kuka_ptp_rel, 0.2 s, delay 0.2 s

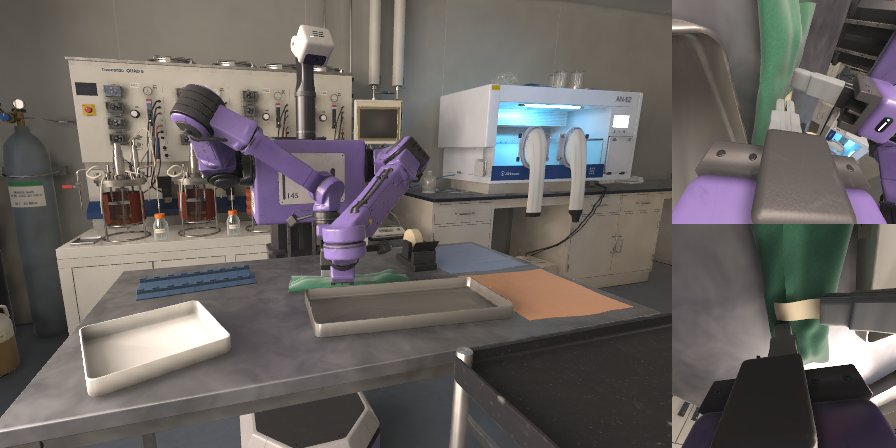R joints 119 14 61 126 -66 -72 50, 331 -13 26, 15 -4 -99, 96 -24 15, 0. L joints 99 -7 49 57 26 -136 -4, 393 3 41, -78 20 -59, -57 15 81, 2. Torso joints 715. Base. Camera 1182 -243 330, -94 28 -20, 29 96 0

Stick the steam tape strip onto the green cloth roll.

L: PTP_REL {A1 0.67, A2 0.27, A3 0.03, A4 0.83, A5 0.85, A6 -0.36, A7 0.55}
L: GRIP(0.3)
